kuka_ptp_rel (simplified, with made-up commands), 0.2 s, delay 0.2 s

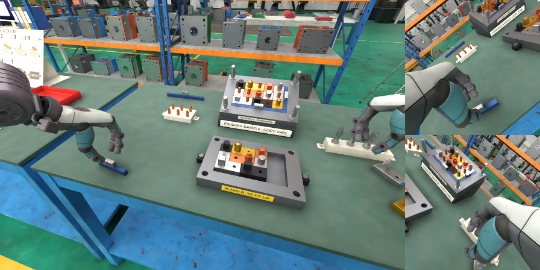R joints 150 66 -111 112 83 -54 27, 751 -292 112, 1 -1 -100, 92 39 0, 30, tips 21 33 153, 33 83 154, 9 83 154. L joints 136 96 -96 137 71 -62 36, 551 393 67, 0 0 -100, -99 16 0, 27, tips 21 -34 153, 34 -82 155, 9 -82 154. Torso joints 283. Base. Camera 260 25 425, 76 23 -61, 29 -96 0

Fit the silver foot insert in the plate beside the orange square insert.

R: PTP_REL {A1 -3.63, A2 0.45, A3 2.55, A4 -6.26, A5 10.89, A6 -2.28, A7 -20.58}
L: GRIP(27.7)
